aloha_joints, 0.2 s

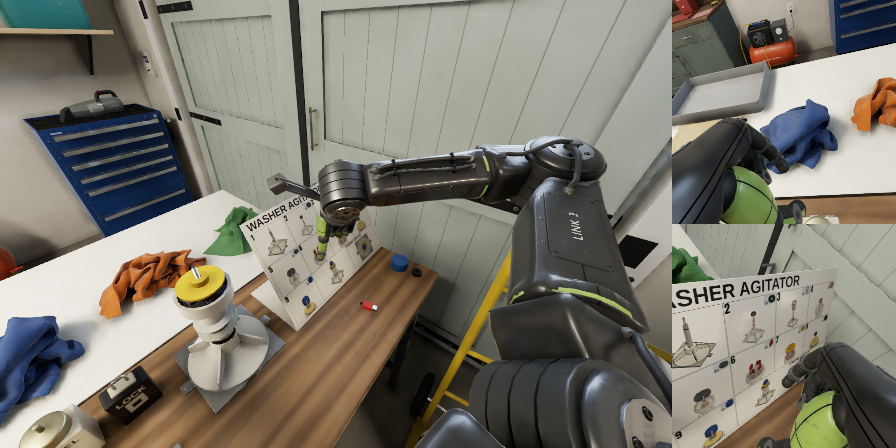R joints 121 65 -114 126 65 -87 110, 453 -296 1038, 12 14 -98, 70 -71 -1, 37, tips 15 11 124, 15 82 126, 6 43 74, -9 41 66, -21 39 59. L joints 104 62 -93 121 61 -80 102, 503 247 1063, 20 -28 -94, -82 -57 -1, 18, tips 15 -23 124, 15 -70 126, 6 -43 74, -10 -41 66, -22 -39 60. Torso joints 415. Base. Head -37 35. Camera 92 -53 1401, 65 -49 -58, -60 -80 0
[1.818, 1.090, -1.623, 2.108, 1.072, -1.398, 1.776, 0.19, 0.015, -0.023, 0.124, 0.015, -0.070, 0.126, 0.006, -0.043, 0.074, -0.010, -0.041, 0.066, -0.022, -0.039, 0.060, 2.114, 1.126, -1.993, 2.207, 1.139, -1.519, 1.924, 0.38, 0.015, 0.011, 0.124, 0.015, 0.082, 0.126, 0.006, 0.043, 0.074, -0.009, 0.041, 0.066, -0.021, 0.039, 0.059, 0.415, 0.000, 0.000, 0.000, -0.649, 0.619]

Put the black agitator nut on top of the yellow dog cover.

[1.817, 1.090, -1.624, 2.108, 1.070, -1.398, 1.778, 0.19, 0.015, -0.023, 0.124, 0.015, -0.070, 0.126, 0.006, -0.043, 0.074, -0.010, -0.041, 0.066, -0.021, -0.039, 0.060, 2.117, 1.220, -2.050, 2.191, 1.087, -1.568, 1.932, 0.38, 0.015, 0.011, 0.124, 0.015, 0.083, 0.126, 0.006, 0.043, 0.074, -0.009, 0.041, 0.066, -0.021, 0.039, 0.060, 0.416, 0.000, 0.000, 0.000, -0.649, 0.619]
